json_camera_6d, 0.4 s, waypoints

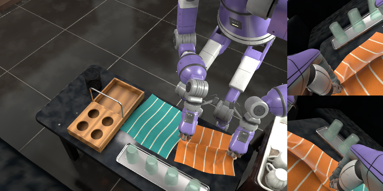R 184 174 1130, 0 62 79, -33 74 -58, 0, tips 13 39 124, 19 49 125, 6 44 70, -10 41 62. L 349 231 1087, 0 62 79, 46 -70 55, 0, tips 14 -38 125, 17 -51 125, 6 -45 63, -10 -43 56. Base. Camera 1485, 0 -62 -79
{"right": {"position": [0.184, 0.174, 1.130], "rotation": [0.944, 0.260, -0.204, -0.330, 0.742, -0.583], "gripper": 0.000, "thumb": [0.013, 0.039, 0.124], "index": [0.019, 0.049, 0.125], "middle": [0.006, 0.044, 0.070], "ring": [-0.010, 0.041, 0.062]}, "left": {"position": [0.349, 0.231, 1.087], "rotation": [-0.888, -0.362, 0.283, 0.459, -0.699, 0.548], "gripper": 0.000, "thumb": [0.014, -0.038, 0.125], "index": [0.017, -0.051, 0.125], "middle": [0.006, -0.045, 0.063], "ring": [-0.010, -0.043, 0.056]}, "base": [0.000, 0.000, 0.000]}

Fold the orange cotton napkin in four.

{"right": {"position": [0.184, 0.178, 1.134], "rotation": [0.944, 0.259, -0.204, -0.330, 0.742, -0.583], "gripper": 0.025, "thumb": [0.014, 0.019, 0.124], "index": [0.015, 0.078, 0.127], "middle": [0.006, 0.044, 0.074], "ring": [-0.010, 0.041, 0.065]}, "left": {"position": [0.350, 0.239, 1.098], "rotation": [-0.888, -0.362, 0.283, 0.459, -0.699, 0.548], "gripper": 0.000, "thumb": [0.017, -0.055, 0.118], "index": [0.020, -0.032, 0.117], "middle": [0.006, -0.044, 0.063], "ring": [-0.011, -0.043, 0.056]}, "base": [0.000, 0.000, 0.000]}
